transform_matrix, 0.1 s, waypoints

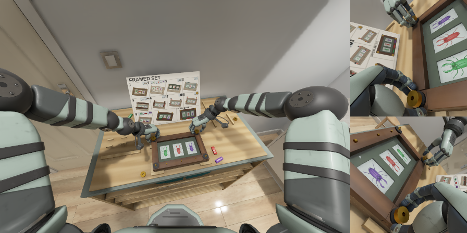R 518 -122 915, 0 0 -100, -10 100 0, 31, tips 13 18 105, 20 61 106, 5 61 105, -8 33 55. L 469 117 915, -1 1 -100, -70 72 1, 31, tips 12 -17 105, 20 -61 105, 6 -61 105, -8 -34 55. Base. Head 0 47. Camera 134 1 1449, 68 0 -73, 0 -100 0
right matrix: -0.995 -0.099 -0.001 0.518 -0.099 0.995 -0.001 -0.122 0.002 -0.001 -1.000 0.915; gripper: 0.031; thumb: 0.013 0.018 0.105; index: 0.020 0.061 0.106; middle: 0.005 0.061 0.105; ring: -0.008 0.033 0.055
left matrix: -0.719 -0.695 -0.009 0.469 -0.695 0.719 0.006 0.117 0.002 0.010 -1.000 0.915; gripper: 0.031; thumb: 0.012 -0.017 0.105; index: 0.020 -0.061 0.105; middle: 0.006 -0.061 0.105; ring: -0.008 -0.034 0.055
base: 0.000 0.000 0.000
head: 0.000 0.822

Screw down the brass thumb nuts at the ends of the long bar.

right matrix: -0.739 -0.674 -0.011 0.518 -0.674 0.739 0.004 -0.124 0.006 0.010 -1.000 0.915; gripper: 0.032
left matrix: -0.196 -0.981 0.000 0.471 -0.981 0.196 0.007 0.116 -0.007 0.002 -1.000 0.916; gripper: 0.032; thumb: 0.013 -0.016 0.104
head: 0.000 0.826
